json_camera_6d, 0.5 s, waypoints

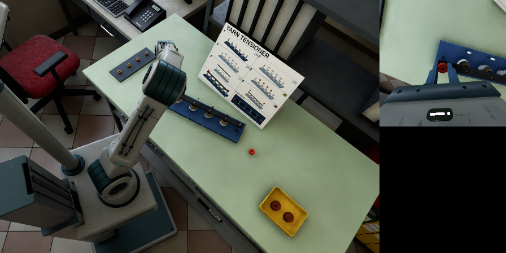R -110 -187 1148, -8 45 89, 99 16 1, 23. Base. Camera 1040, 7 -45 -89
{"arm": {"position": [-0.110, -0.187, 1.148], "rotation": [0.140, -0.877, 0.460, 0.987, 0.160, 0.005], "gripper": 0.023}, "base": [0.000, 0.000, 0.000]}

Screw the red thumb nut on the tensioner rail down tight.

{"arm": {"position": [-0.111, -0.187, 1.148], "rotation": [0.683, -0.625, 0.378, 0.726, 0.637, -0.259], "gripper": 0.018}, "base": [0.000, 0.000, 0.000]}
